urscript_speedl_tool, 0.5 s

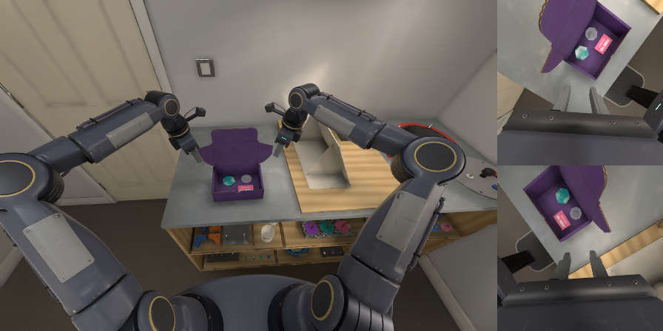R 113 480 511, -20 98 7, 41 2 91, 36. L -190 480 481, 20 98 11, 53 -1 -85, 36. Base. Head -4 48. Camera 718, 0 74 67, 100 0 0

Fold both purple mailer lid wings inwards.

speedl(in_tool([0.076, 0.126, 0.014, 0.18, 0.02, -0.82]), a=5) # right
rq_move(171) # right
speedl(in_tool([0.042, -0.166, 0.009, -0.21, -0.01, 0.92]), a=5) # left
rq_move(171) # left
set_base([0.000, 0.000, 0.000])
set_head([0.00, 0.00])
